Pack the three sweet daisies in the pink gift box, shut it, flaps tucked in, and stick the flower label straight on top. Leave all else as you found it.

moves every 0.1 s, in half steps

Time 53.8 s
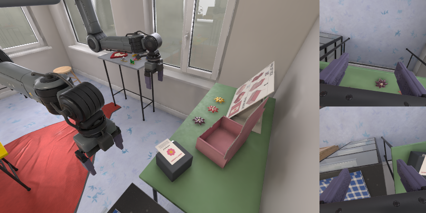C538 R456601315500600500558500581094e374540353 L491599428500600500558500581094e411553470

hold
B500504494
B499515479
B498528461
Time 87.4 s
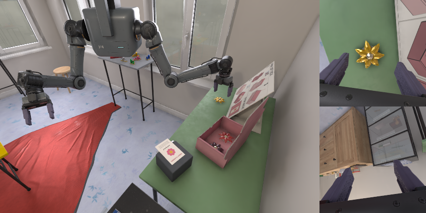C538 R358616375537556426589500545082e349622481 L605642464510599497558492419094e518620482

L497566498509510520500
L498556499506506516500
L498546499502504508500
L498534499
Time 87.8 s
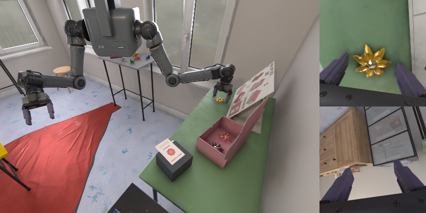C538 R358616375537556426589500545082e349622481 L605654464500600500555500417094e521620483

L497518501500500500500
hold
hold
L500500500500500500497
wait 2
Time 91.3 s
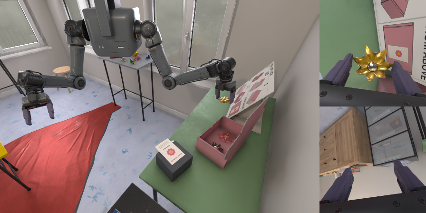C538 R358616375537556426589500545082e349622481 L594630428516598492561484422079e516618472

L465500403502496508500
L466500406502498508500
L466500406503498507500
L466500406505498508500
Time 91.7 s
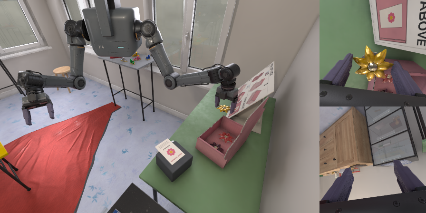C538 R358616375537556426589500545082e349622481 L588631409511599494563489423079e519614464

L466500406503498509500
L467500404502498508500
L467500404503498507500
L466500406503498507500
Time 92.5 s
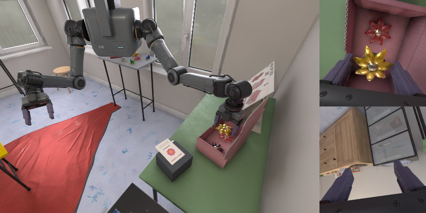C538 R358616374537556426589500545082e349622481 L574630371500600501567501425079e523594443

hold
L499502502
L499506497
L503534495
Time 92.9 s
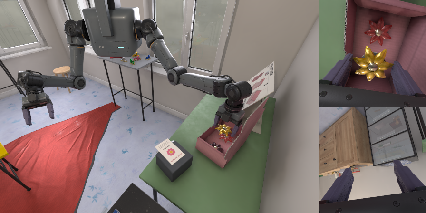C538 R358616375537556426589500545082e349622481 L574632371500600500567500425079e523594443

L506564494
L507576497
L506572494
L505556496
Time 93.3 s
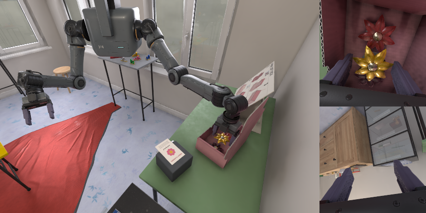C538 R358616375537556426589500545082e349622481 L575648370500600501566501425079e524594444

L502538497498500499511
L501520498
hold
L500500500
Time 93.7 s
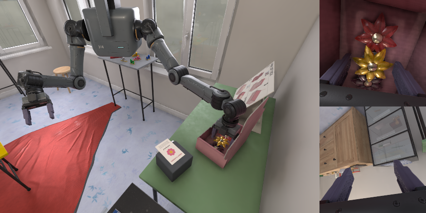C538 R358616375537556426589500545082e349622481 L576652369500600500566500425084e525594444

hold
hold
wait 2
L498456503
L496414507500502500500
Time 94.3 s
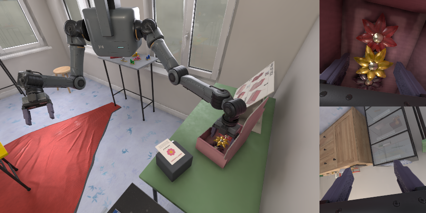C538 R358616375537556426589500545082e349622481 L575648370500600500566500425090e524594444

L497408508500504500500
L499422509499508497497
L504448512497518493500
L509474515495524490500
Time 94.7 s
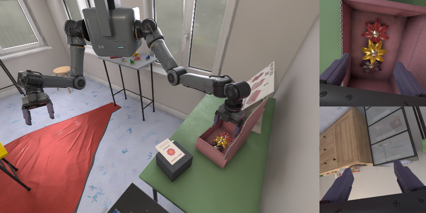C538 R358616375537556426589500545082e349622481 L575631372503600498560497420090e523596444

L512490518496528488500
L515494517494532487497
L515494514494532487500
L515496514494532487497
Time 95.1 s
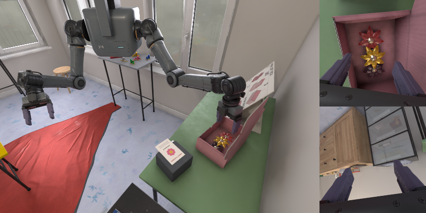C538 R358616375537556426589500545082e349622481 L578629375512599492540488409084e522601449

L513496516494532487500
L513496516495532490497
L513494516497532491500
L513494516498532492497
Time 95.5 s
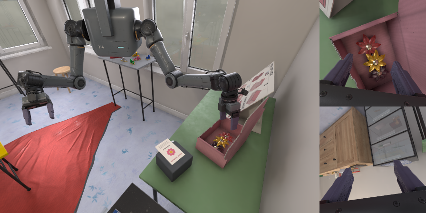C538 R358616375537556426589500545082e349622481 L581628379518597485515482403078e520605452

L511496517500534493500
L511496517502534494497
L512496518503532495500
L512496518505532496497
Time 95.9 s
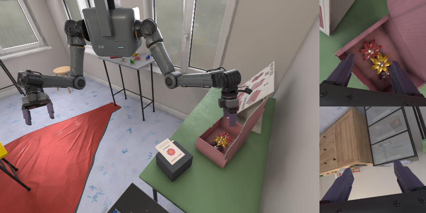C538 R358616375537556426589500545082e349622481 L584627383518596481489483402072e519606453

L512494518505534496500
L510496518507534497497e501498496
L510496518508534498500e502496494
L510496521510532499496
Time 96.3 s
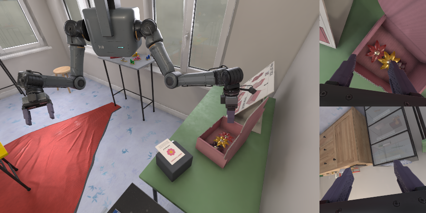C538 R358616375537556426589500545082e349622481 L586626386516597481467487407066e519605452

L511494519510532499500
L511496519510534499497
L510494521510534499500
L512496522510534499497
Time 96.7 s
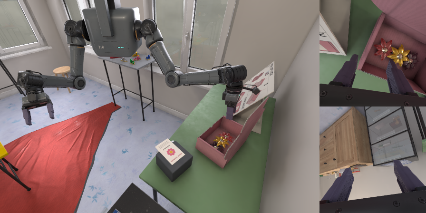C538 R358616375537556426589500545082e349622481 L589625391512598485441495419059e521602449

L512496522510534499500
L511496519510532499500
L505496510507518500500
L502498504
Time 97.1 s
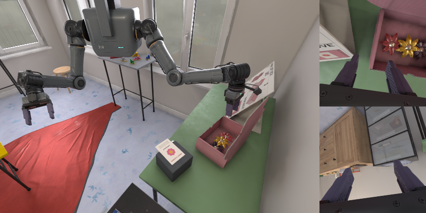C538 R358616375537556426589500545082e349622481 L591625395509599489426500433056e523600448

hold
L500500500500500500500
L500504500
L498522499
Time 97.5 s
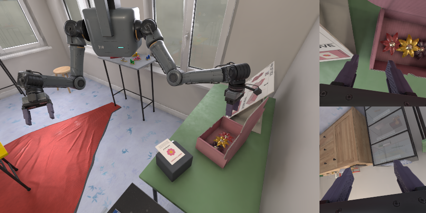C538 R358616375537556426589500545082e349622481 L591625395509599490425500434056e523600448

L498544499
L497554501
L497552501
L498552499
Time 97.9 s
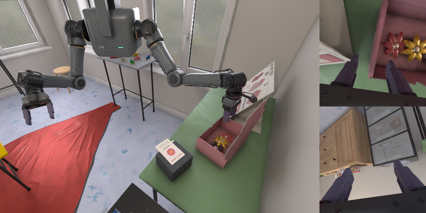C538 R358616375537556426589500545082e349622481 L590635395509599490425500434056e524603453

L499548497
L498530499
hold
hold
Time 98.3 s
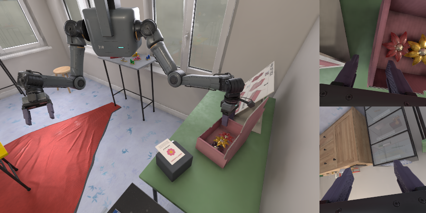C538 R358616375537556426589500545082e349622481 L590642395509599490425500434056e525605456

L501500498500500500460
L500500500500500500460
L500500500500500500460
hold
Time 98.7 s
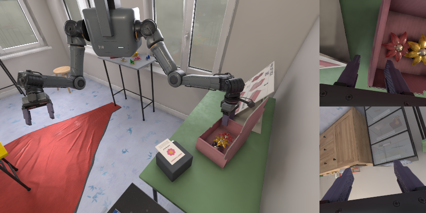C538 R358616375537556426589500545082e349622481 L590642395509599490425500434043e525605456

L500500500500500500460
L500500500500500500464
hold
hold
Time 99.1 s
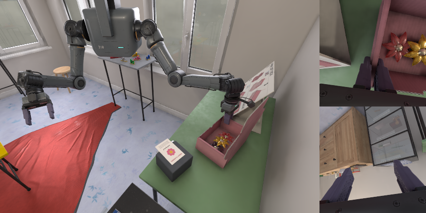C538 R358616375537556426589500545082e349622481 L590642395509599490425500434012e525605456

hold
hold
L470498521
L438496543
L423500552
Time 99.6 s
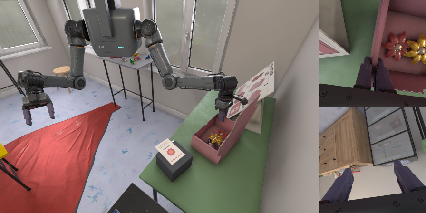C538 R358616375537556426589500545082e349622481 L582641400509599489425500434012e516610455

L425500554
L430498552e412540522
L431498551502498501500e424548551
L432502553502492501500e437550571
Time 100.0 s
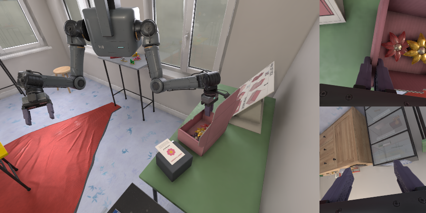C538 R358616375537556426589500545082e349622481 L566641412509599489426500432012e496619459

L436504554502482501500e450544580
L446502551500474500500e467536584
L456502543500470500528e482528579
L474502526502480501500e494516549
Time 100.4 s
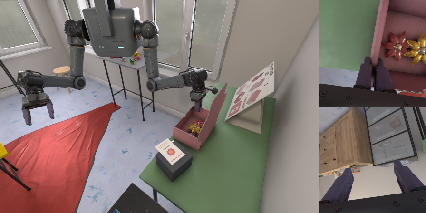C538 R358616375537556426589500545082e349622481 L555642422511599491441500419012e488627477

L492502509
hold
hold
hold
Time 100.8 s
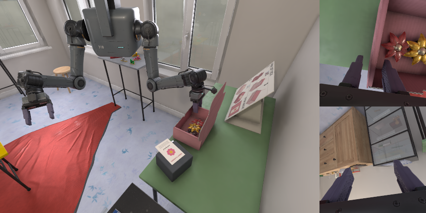C538 R358616375537556426589500545082e349622481 L554642422511599492441500419040e488628479

hold
hold
hold
L504470498491500492500
L505440496482500484500
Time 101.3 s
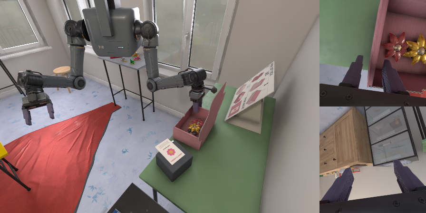C538 R358616375537556426589500545082e349622481 L555639422513599489441499419040e488628479

L503430495480498482500
L503436495482498484500
L504460498488500490500
hold
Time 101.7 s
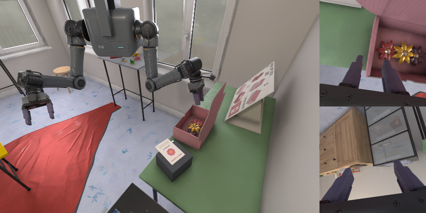C538 R358616375537556426589500545082e349622481 L556627421525594477442496419040e486628479

L500500500
hold
hold
L501498498
L499496494498498499500
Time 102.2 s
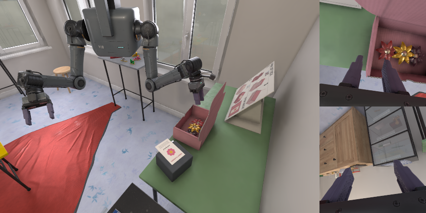C538 R358616375537556426589500545082e349622481 L556626421525594477441495419040e486628478

L499494487497496498500
L500492481495494497500
L499490476492492497500
L498488470491490496500
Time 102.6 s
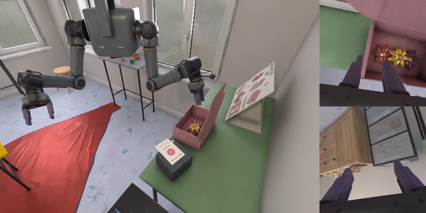C538 R358616375537556426589500545082e349622481 L555625417528593474445493417040e487628479

L495484463488488497500e511498498
L494480458485486497500e510498495
L489478450483484496500e514498497
L485480445481484497500e517498499
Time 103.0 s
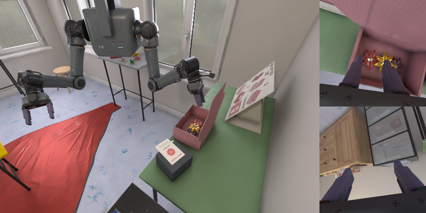C538 R358616375537556426589500545082e349622481 L554621409532589469453487413040e491627479

L482478443477484499500e519498500
L475478439476484501500e519498500
L469478437475484503500e522498500
L462478434472484506500e522498500
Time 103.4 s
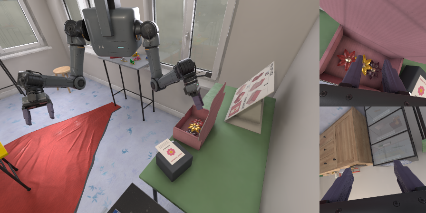C538 R358616375537556426589500545082e349622481 L550616396537583459464472411040e496627479

L454480435471486508500e522496500
L446486436472486510500e523496501
L439490436471488515500e523496501
L432490436469490518500e522494500
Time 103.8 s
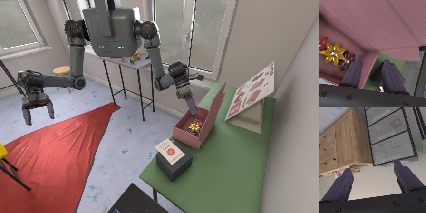C538 R358616375537556426589500545082e349622481 L539613382538576447476452415040e502626479

L420488436467492521500e522492495
L408484433466496526500e523490491
L398480434468500531500e523492484
L389482440470502535500e521488483
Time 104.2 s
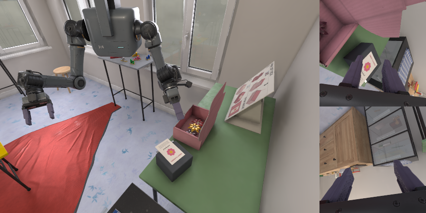C538 R358616375537556426589500545082e349622481 L518609366527565429493428431040e508623477

L385488449472504539500e520488484
L387494460477506542500e520488484
L394494469482506546500e520486480
L405490474486504548500e521482478
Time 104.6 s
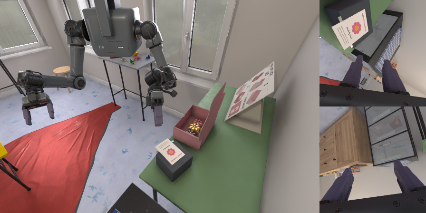C538 R358616375537556426589500545082e349622481 L494607357506557418516418445040e514620473

L415490480492504549500e523482479
L421492487496504550500e523480479
L424496491499504549500e524480482
L430502497504504548500e524482482
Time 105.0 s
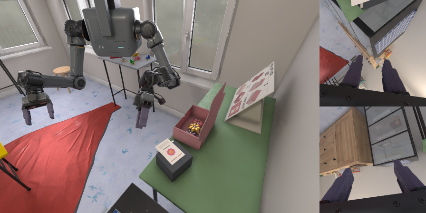C538 R358616375537556426589500545082e349622481 L476606353484551416544427447040e519616469

L436506504510504547500e523480484
L442508508512502544500e521478485
L449510512517502540500e523480486
L454516516519502536500e521480485
